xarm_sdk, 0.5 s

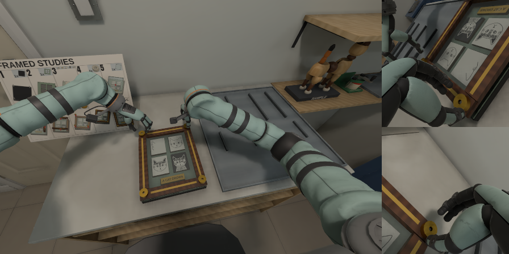R 530 -89 77, 0 0 -100, 100 7 0, 32, tips 13 17 105, 20 62 106, 5 62 105. L 524 91 77, 1 0 -100, 20 98 0, 32, tips 13 -17 104, 20 -62 105, 5 -62 105. Base. Head -12 42. Camera 142 -16 512, 63 -15 -76, -20 -98 3
right.set_servo_cartesian([530.4, -88.7, 77.2, -179.8, 0.1, 93.9])
right.set_gripper_position(338)
right.move_thumb(12.8, 17.2, 104.5)
right.move_index(19.6, 62.0, 105.7)
right.move_middle(5.2, 61.5, 105.1)
left.set_servo_cartesian([523.8, 91.4, 76.6, 180.0, 0.3, 168.7])
left.set_gripper_position(340)
left.move_thumb(13.2, -17.0, 104.5)
left.move_index(19.6, -62.0, 105.4)
left.move_middle(5.4, -61.8, 105.0)
base.move(0.0, 0.0, 0.0)
head.move(-11.5, 42.5)

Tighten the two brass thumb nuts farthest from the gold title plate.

right.set_servo_cartesian([530.5, -89.0, 60.7, -180.0, -0.1, 93.5])
right.move_thumb(12.8, 16.8, 104.5)
right.move_index(19.6, 61.9, 105.7)
right.move_middle(4.8, 62.3, 105.3)
left.set_servo_cartesian([523.2, 91.0, 59.7, 180.0, 0.2, 169.2])
left.set_gripper_position(339)
left.move_thumb(13.0, -16.8, 104.4)
left.move_index(19.6, -61.9, 105.4)
left.move_middle(5.4, -61.7, 105.0)
base.move(0.1, -0.1, 0.0)
